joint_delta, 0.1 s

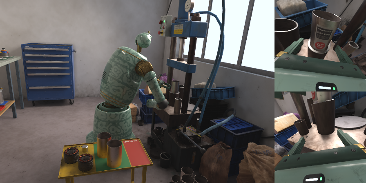R joints 57 16 -94 91 -42 -72 -60, 550 60 515, 90 41 -12, 42 -91 5, 110. L joints 67 54 -68 116 1 -26 -109, 654 132 648, 76 -58 -29, -60 -80 -1, 108. Torso joints 38. Base. Camera -397 -1532 1141, 36 89 -28, 93 -36 5

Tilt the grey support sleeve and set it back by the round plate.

R608516473452518656515500 L462475503428435586483500 B500500500
